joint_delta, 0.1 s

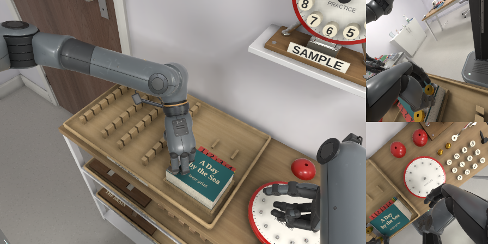R joints 38 74 -36 94 102 -90 95, 534 -314 168, -28 81 -52, 16 -50 -85, 45, tips 17 16 123, 26 78 125, 6 78 124, -13 40 66. L joints 68 33 -69 89 106 -67 -61, 493 -60 101, 0 1 -100, 52 85 1, 33, tips 17 -22 123, 26 -72 124, 6 -71 124, -13 -40 65. Torso joints 639. Base. Camera 193 -340 727, 50 43 -75, 67 -74 2

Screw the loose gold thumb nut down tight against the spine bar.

R500500500500500500500501t500500500i500500500m500500500r500500500 L489577456624381658779499t500500500i500500500m500500500r500500501
